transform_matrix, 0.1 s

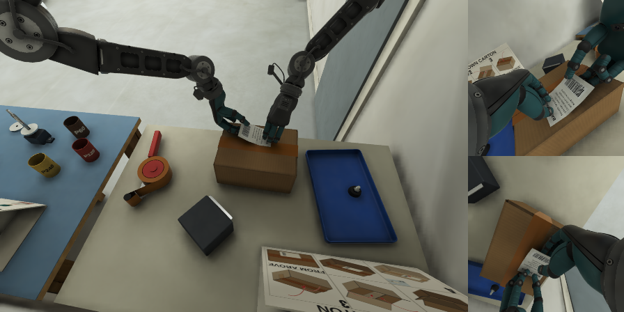R 144 23 957, 39 82 -43, -19 -38 -90, 23, tips 15 28 125, 24 66 126, 6 65 125, -10 40 66. L 175 102 937, 5 -21 -98, -87 47 -14, 12, tips 16 -33 124, 21 -60 126, 4 -61 126, -12 -62 122. Base. Camera 636 -54 1482, -58 5 -81, 14 99 -4
right matrix: 0.902 -0.192 0.388 0.144 -0.432 -0.381 0.817 0.023 -0.009 -0.904 -0.427 0.957; gripper: 0.023; thumb: 0.015 0.028 0.125; index: 0.024 0.066 0.126; middle: 0.006 0.065 0.125; ring: -0.010 0.040 0.066
left matrix: -0.489 -0.871 0.047 0.175 -0.857 0.471 -0.208 0.102 0.159 -0.142 -0.977 0.937; gripper: 0.012; thumb: 0.016 -0.033 0.124; index: 0.021 -0.060 0.126; middle: 0.004 -0.061 0.126; ring: -0.012 -0.062 0.122
base: 0.000 0.000 0.000

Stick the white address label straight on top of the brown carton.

right matrix: 0.902 -0.190 0.389 0.143 -0.433 -0.380 0.818 0.022 -0.008 -0.905 -0.425 0.955; gripper: 0.025; thumb: 0.015 0.028 0.124; index: 0.023 0.066 0.125; middle: 0.007 0.071 0.126; ring: -0.010 0.040 0.065
left matrix: -0.490 -0.871 0.045 0.173 -0.858 0.472 -0.205 0.104 0.157 -0.139 -0.978 0.933; gripper: 0.022; thumb: 0.013 -0.024 0.126; index: 0.021 -0.061 0.126
